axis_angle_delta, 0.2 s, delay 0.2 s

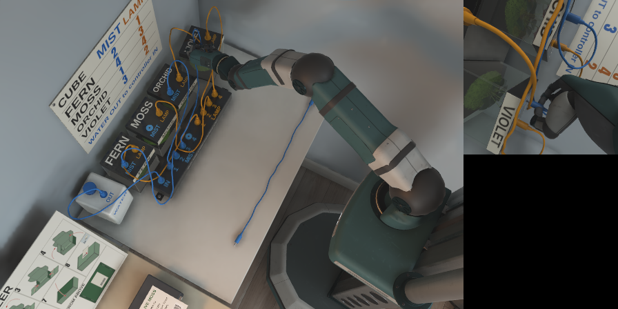R 809 -200 159, 58 -73 -36, 79 61 3, 1, tips 19 35 106, 19 57 108, 6 45 62. Base. Camera 253 470 1361, 19 -31 -93, -83 -56 2

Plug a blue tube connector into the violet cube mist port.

position: 0.0 0.0 -0.4; rotation: 0.14 0.98 -0.12 0.2; gripper: 0.0; thumb: 0.2 1.4 -0.7; index: 0.2 -1.2 -0.7; middle: 0.0 -0.1 0.1
base: 0.0 0.0 0.0
